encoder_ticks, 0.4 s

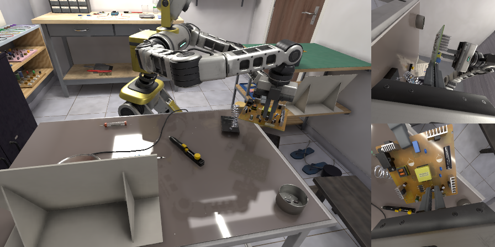R joints 102 47 -92 78 -83 98 -49, 518 -294 873, 0 0 -100, 99 -16 0, 8. L joints 76 9 -96 62 8 38 -21, 507 -179 850, -3 -100 0, 0 0 100, 1. Torso joints 242. Base. Camera 419 -954 1242, -23 79 -57, 95 30 3
3206,2578,1000,2931,1100,3165,1486,8,2912,2146,958,2756,2141,2485,1806,1,242,0,0,2048

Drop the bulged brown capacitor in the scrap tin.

3233,2570,996,2916,1114,3185,1481,0,2907,2146,964,2755,2142,2489,1799,0,241,0,0,2048
